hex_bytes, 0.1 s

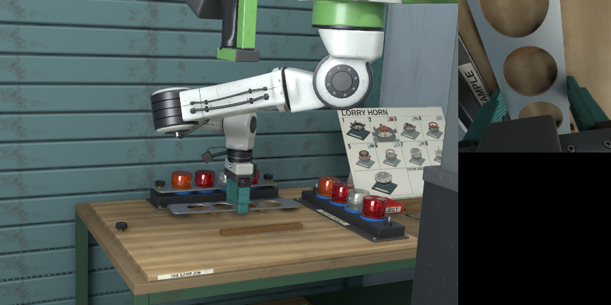R 44 482 1681, 0 100 0, 33 0 -94, 77. Base. Camera 511, 1 20 98, 100 -5 0

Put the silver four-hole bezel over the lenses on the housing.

7FF7FD7A58008008004B2800800800
